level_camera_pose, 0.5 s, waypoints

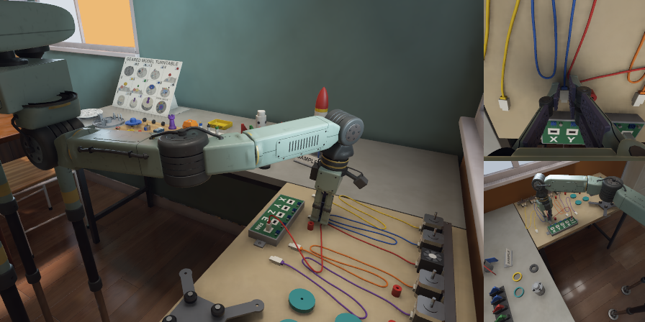R 212 480 690, -7 100 3, -45 0 -89, 14. Base. Camera 502, 0 43 90, 100 -1 0
R553620423493600503455500411014 B500500500

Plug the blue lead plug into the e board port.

R543604421539589478453499412000
